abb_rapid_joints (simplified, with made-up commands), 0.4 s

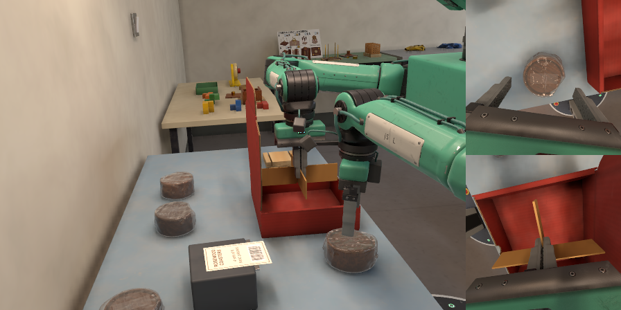R joints 97 17 -87 108 98 -93 1, 470 21 114, -1 0 -100, 100 0 -1, 2. L joints 96 60 -84 135 97 -94 52, 411 233 104, 4 -2 -100, -39 -92 0, 110. Torso joints 472. Base. Camera 645 960 492, -2 -95 -32, -100 4 -6
T_ROB_R: MoveAbsJ [97.3,17.3,-86.7,107.9,98.4,-93.0,1.1], v10, fine, tool0;
T_ROB_R: g_MoveTo 2.0;
T_ROB_L: MoveAbsJ [95.7,60.1,-84.2,134.7,97.3,-93.8,52.3], v10, fine, tool0;
T_ROB_L: g_MoveTo 110.0;
Set_torso [471.6];
Set_base [0.0,0.0,0.0];

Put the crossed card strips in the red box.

T_ROB_R: MoveAbsJ [95.6,16.8,-87.9,108.0,96.5,-91.9,0.5], v50, fine, tool0;
T_ROB_R: g_MoveTo 0.0;
Set_base [0.2,-0.1,0.0];
